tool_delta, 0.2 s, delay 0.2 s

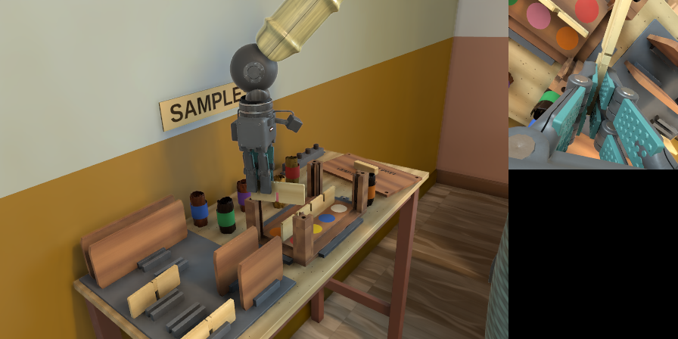R -10 346 724, -1 100 0, -33 0 -94, 5. Camera 507, -2 40 92, 100 6 0

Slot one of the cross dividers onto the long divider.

R520428526500500533495
